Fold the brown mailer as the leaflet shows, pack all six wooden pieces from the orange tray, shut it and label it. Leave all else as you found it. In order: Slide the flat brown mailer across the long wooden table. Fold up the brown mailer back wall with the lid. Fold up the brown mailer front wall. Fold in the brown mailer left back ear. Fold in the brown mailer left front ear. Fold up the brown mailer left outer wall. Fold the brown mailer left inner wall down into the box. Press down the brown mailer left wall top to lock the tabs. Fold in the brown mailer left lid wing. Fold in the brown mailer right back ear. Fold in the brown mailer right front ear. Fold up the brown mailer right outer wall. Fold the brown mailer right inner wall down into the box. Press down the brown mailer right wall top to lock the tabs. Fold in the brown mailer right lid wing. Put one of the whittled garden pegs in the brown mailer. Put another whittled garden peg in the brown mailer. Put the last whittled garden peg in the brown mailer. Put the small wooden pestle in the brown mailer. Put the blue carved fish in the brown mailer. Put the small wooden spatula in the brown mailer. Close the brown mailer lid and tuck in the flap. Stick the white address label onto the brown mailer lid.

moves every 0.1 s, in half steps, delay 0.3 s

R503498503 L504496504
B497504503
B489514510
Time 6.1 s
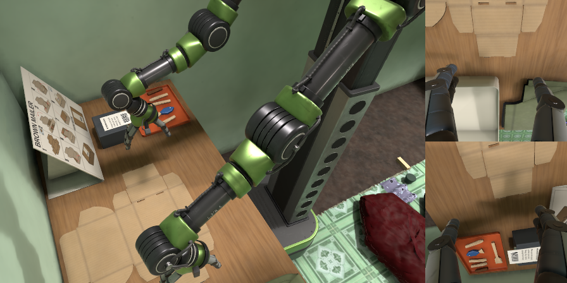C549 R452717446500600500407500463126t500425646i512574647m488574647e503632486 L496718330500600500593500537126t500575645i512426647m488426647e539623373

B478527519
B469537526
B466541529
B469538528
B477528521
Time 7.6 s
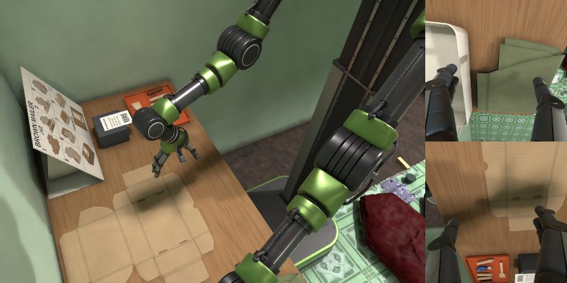C549 R480717419500600500412500453126t500425646i512574647m488574647e527633465 L536718309500600500588500547126t500575645i512426647m488426647e575623356

hold
hold
hold
R494488489485496513500t500502500i500498500m500498500 L497490500500502503500t500497500i500503500m500503500
R482480476471488521500t500504502i500497501m500497501 L486484498499504506500t500489500i500511500m500511500
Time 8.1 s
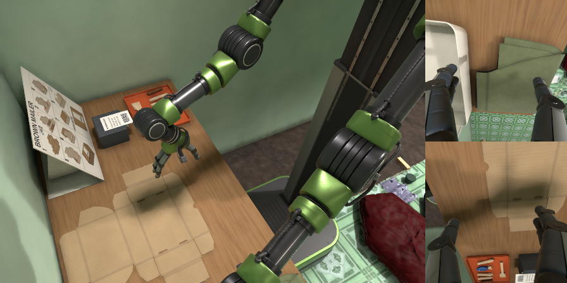C549 R479718420500600500412500453126t500425646i512574647m488574647e526632465 L535718309500600500588500547126t500575645i512426647m488426647e574623356

R464468462469478515500t500502500i500498500m500498500 L472476496499506508500t500488500i500512500m500512500
R452460448477470502500t500506502i500496502m500496502 L466474495497506510500t500489500i500511500m500511500
R440446435476458501500t500499499i500500499m500500499 L462472493498506511500t500489500i500511500m500511500
R437440427469448505500t500503501i500497501m500497501 L457472489498508511500t500489500i500511500m500511500
R447444432461440511500t500497499i500503499m500503499 L452466488498510514500t500489500i500511500m500511500
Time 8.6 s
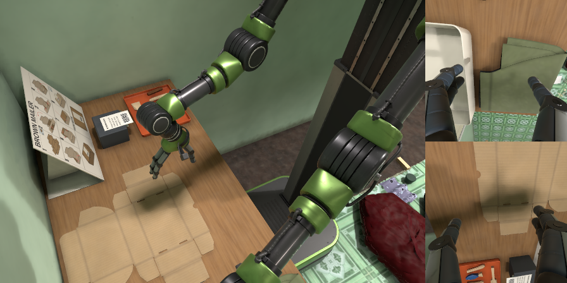C549 R475714414493599486417487446125t500429647i512571647m488571647e528635467 L532715308497600500589503545107t500563646i512439647m488439647e574622356

R461452444460436512500t500498499i500502499m500502499 L446462490497512517500t500496500i500503500m500503500
R476462458461432514500 L439456495497516520500t500484500i500512500m500512500
R482466469463430515500 L430452497498518521500t500498500i500501500m500501500
R485470476466428515500 L425452503498522524500t500486499i500511500m500511500
R486470481472428516500 L422454508499524526500t500505500i500498500m500498500
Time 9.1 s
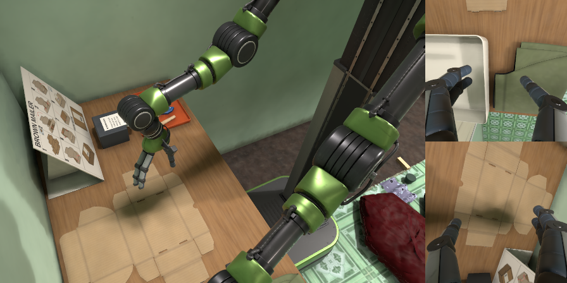C549 R465704400499592461445467423126t500428646i512571647m488571647e522628462 L521709305487599499592513538080t500549646i512451647m488451647e571619355

R488470487475426516500 L420460517499526526500
R491470492479426518500 L418460521502528526500
R492470499480424520500 L420462527502530526500t500503499
R490470503484424522500 L423460530500532527500
R486470511487424522500 L425460536500532527500
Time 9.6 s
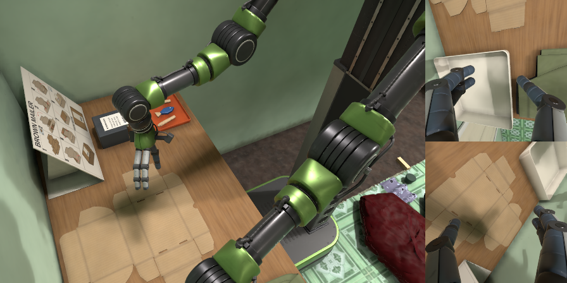C549 R462698395514583446493447416126t500427646i512571647m488571647e521628463 L505701306471596503593528522077t500548646i512454647m488454647e567617356

R483468515489426523500 L426460537499532526500
R480468520493426525500 L426460542499532526500
R475470523496426525500 L429462545499534526500
R471472529500424527500 L431462548499534526500
R471474534503424528500 L435464550499536526500
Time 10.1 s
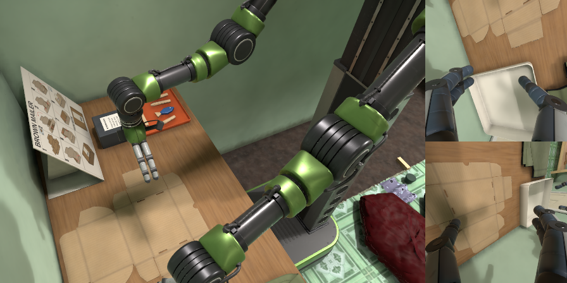C549 R459692397529582450543442431126t500427646i512571647m488571647e520628464 L488693313456589512590545502078t500548645i512453647m488453647e564615359

R471482541507426527500 L438466554499536526500
R470488550512426526500 L443468557499536526500
R467494557515428527500 L449474565499538526500
R465496561517428527500 L453480572498538524500
R462498563523428528500 L459486575498540524500
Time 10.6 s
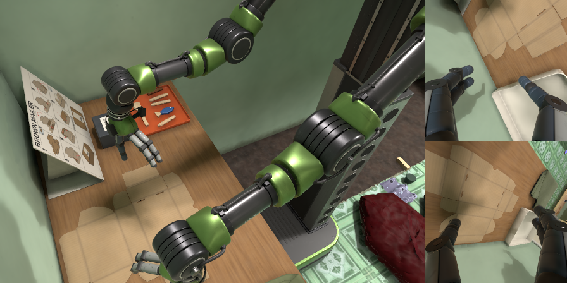C549 R453688404535589470581455463126t500427646i512572647m488571647e519627465 L474687323445580524578559481078t500549645i512453647m488453647e562616362

R461496561525432527500 L463490575498538521500
R472496546519452519500 L478494554499528516500
R485496526510474510500
L498496511
hold
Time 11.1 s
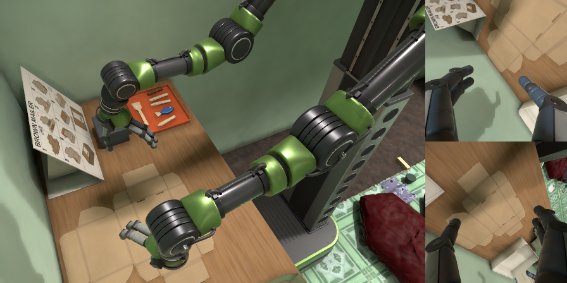C549 R445687416526596499596474501126t500427646i512572647m488571647e519629467 L465684337442572538561570462078t500549645i512453647m488453647e561619368

hold
hold
hold
hold
R505498504 L505496504
hold
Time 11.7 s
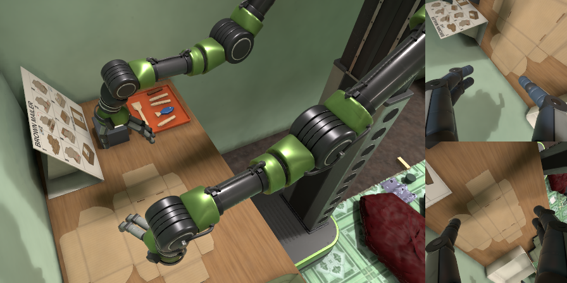C549 R444687417525597501597475505126t500427646i512572647m488571647e519629467 L465684338442571540559571460078t500549645i512453647m488453647e561620368

L505496504
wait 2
L502498503
R502502503 L502502503
R502512503e496512498 L502512503e495508496
R502528503e496526498 L502526503e495524496
R502544503e496544498 L504542502e495540496
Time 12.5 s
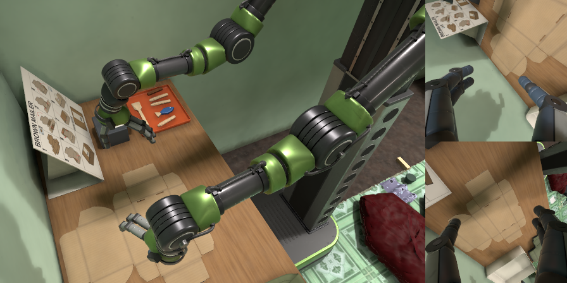C549 R445687417525597501597475505126t500427646i512572647m488571647e520629467 L465684339442571540559571460078t500549645i512453647m488453647e562620368

R501556502e496550498 L501556502e495546496
R501566502e495554496 L501568502e494548495
R501568502e495554496 L501568502e494550495
R501564502e496554498 L504562502e495550496
R503558500e496552498 L504556502e495550496
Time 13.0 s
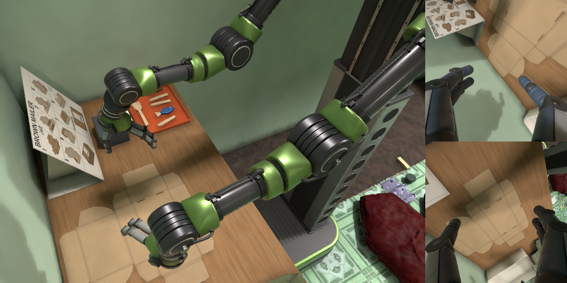C549 R445696418525597501597475505126t500427646i512572647m488571647e520638467 L465693339441571540559571460078t500549645i512453647m488453647e561628368

R503554500e496552498 L504554502e495550496
R504554502e496554498 L504554502e495550496
R501556502e496554498 L502554503e495550496
R501560502e496554498 L502558503e495550496
R501558502e496554498 L502558503e495550496
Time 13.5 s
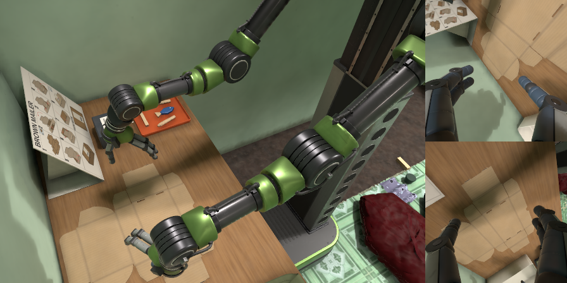C549 R445709418525597501597475505126t500427646i512572647m488571647e520650467 L465705339441571540559571460078t500549645i512453647m488453647e561640368

R501558502e496554498 L502558503e495550496
R501556502e496554498 L503554500e495550496
R502556503e496554498 L503554500e495550496
R501554502e496554498 L503552500e495550496
R501552502e496554498 L502552503e496552498
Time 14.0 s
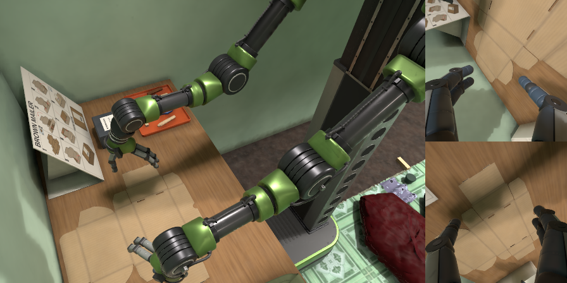C549 R445721418525597501597475505126t500427646i512572647m488571647e520661467 L465718339442571540559571461078t500549645i512453647m488453647e561652368

R503546500e496554498 L502546503e496554498
R503534500e496546498 L502536503e497546500
R504520502
L504508502
R502502503
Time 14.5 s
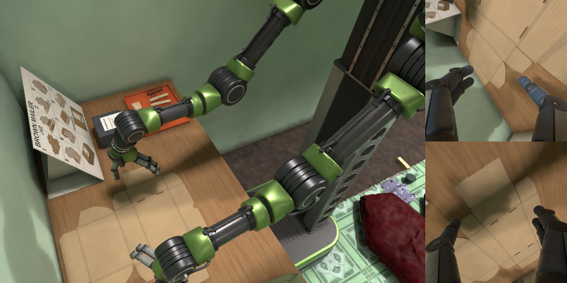C549 R445732417525597501597475505126t500427646i512572647m488571647e520673467 L465728339442571540559571460078t500549645i512453647m488453647e561664368

hold
R501500502
hold
hold
R501522502 L501520502
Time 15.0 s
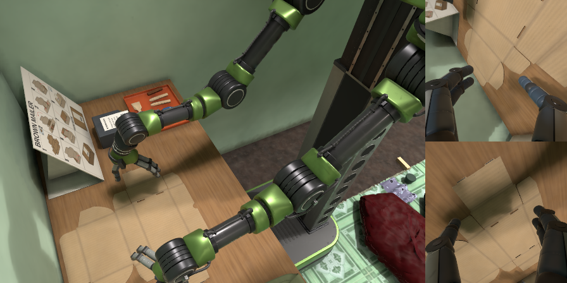C549 R445733418525597501597475505126t500427646i512572647m488571647e520675467 L465729339441571540559571460078t500549645i512453647m488453647e562666368

R502542503500500503500 L500542503
R502558503 L500556503
R502556503 L500554503
R504546502 L501546502
R504536502 L504534502
R504522502 L506520501
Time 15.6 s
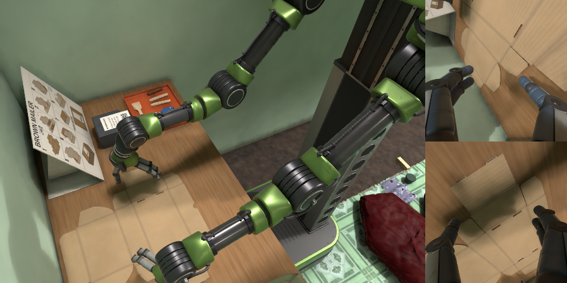C549 R445739418524597501597476505126t500427646i512572647m488572647e520675467 L465735339442571540559571461078t500549645i512453647m488453647e559663367

hold
L505502504
hold
Lt500503501
hold
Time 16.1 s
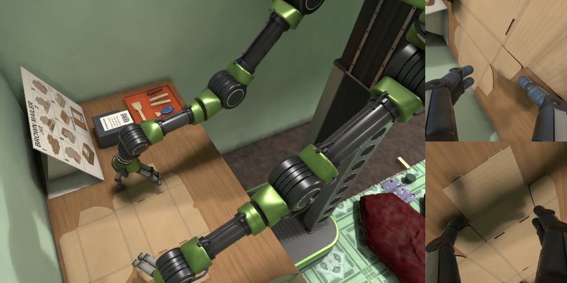C549 R445745418524597501597476505126t500427646i512572647m488572647e520675467 L465741338441571540559571460076t500547645i512453647m488453647e557658365

R507500502 L507500510t500504501
R517502503 L513500518t500505500
R530502507500500497500 L525502527
R542502514t500502500 L537502533t500505500
R554502522 L550502538
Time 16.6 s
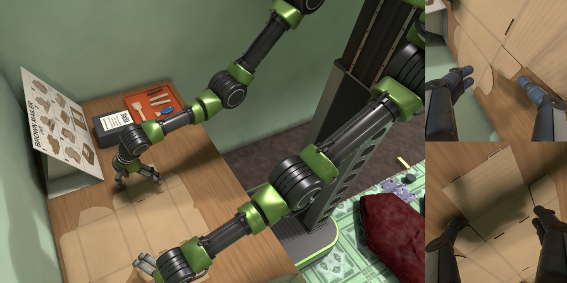C549 R446745418523597501597477505126t500426645i512572647m488572647e521676467 L465741339442571539559570460076t500547646i512453647m488453647e558660366

R565502531t500503501 L562502541t500506500
R573502538t500503501 L572502544
R576502543 L579502546t500506499
R579502543 L582502547t500507499
R580504545t500503502 L582504547
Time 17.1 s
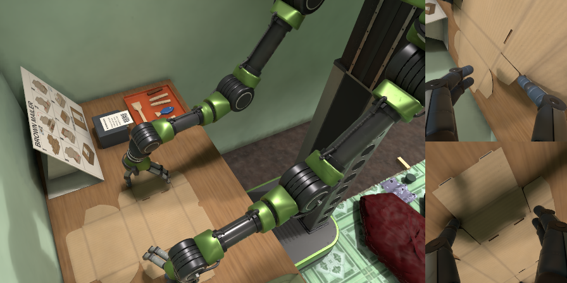C549 R456745422523597501597477505126t500426645i512572647m488572647e530684473 L474741345441571539559570460077t500547646i512453647m488453647e570676374

R580504545 L580504545
R580504545 L580504545
R580504545t500504502 L580504545
R579504543 L582504547
R579504543t500505501 L582504547
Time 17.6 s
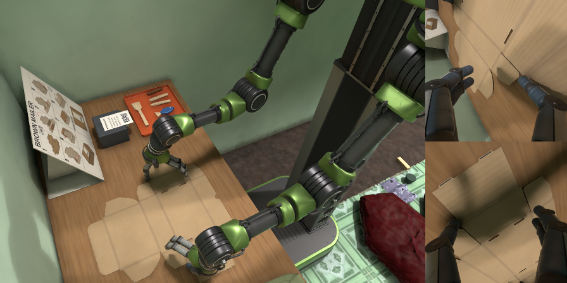C549 R471745430523597501597477505126t500426645i512572647m488572647e545693483 L490741353441571539559570460078t500548645i512453647m488453647e586688383

R580504545 L582504547
R580504545t500505501 L582504547
R580504545 L580502545
R579504543 L579502546t500507500
R580504545 L579502546
